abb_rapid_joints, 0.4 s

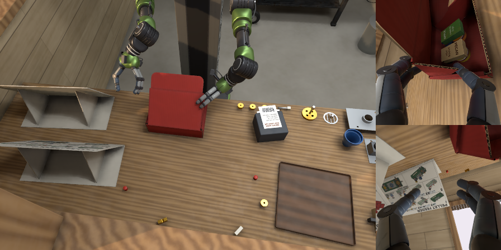R joints -18 -14 113 -50 -79 -41, 523 -195 203, 77 1 -63, 12 98 16, 72, tips 0 -45 145, 12 44 147, -12 44 146. L joints 8 -6 96 30 -94 -40, 492 115 132, 53 -69 -48, -64 4 -77, 61, tips 0 37 145, 12 -41 147, -12 -39 146. Torso joints 828. Base. Camera 1139 217 1057, -49 -13 -86, -19 98 -4
T_ROB_R: MoveAbsJ [-18.5,-13.6,113.2,-50.3,-78.8,-41.2], vmax, fine, tool0;
T_ROB_R: g_MoveTo 72.1;
T_ROB_R: Set_thumb [0.0,-45.1,145.0];
T_ROB_R: Set_index [11.5,44.0,146.8];
T_ROB_R: Set_middle [-11.5,44.3,146.3];
T_ROB_L: MoveAbsJ [7.9,-6.1,96.0,30.2,-94.0,-40.2], vmax, fine, tool0;
T_ROB_L: g_MoveTo 60.6;
T_ROB_L: Set_thumb [0.0,37.5,145.3];
T_ROB_L: Set_index [11.5,-41.2,146.6];
T_ROB_L: Set_middle [-11.5,-39.2,146.4];
Set_torso [827.5];
Set_base [0.0,0.0,0.0];

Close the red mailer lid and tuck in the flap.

T_ROB_R: MoveAbsJ [-11.8,-3.5,114.4,-15.4,-80.6,-75.5], vmax, fine, tool0;
T_ROB_R: Set_thumb [0.0,-45.3,145.0];
T_ROB_R: Set_index [11.5,44.2,146.2];
T_ROB_R: Set_middle [-11.5,44.1,145.9];
T_ROB_L: MoveAbsJ [7.8,-6.0,96.0,29.9,-94.2,-40.2], vmax, fine, tool0;
T_ROB_L: g_MoveTo 45.9;
T_ROB_L: Set_thumb [0.0,29.6,144.3];
T_ROB_L: Set_index [11.5,-33.1,146.3];
T_ROB_L: Set_middle [-11.5,-30.2,145.5];
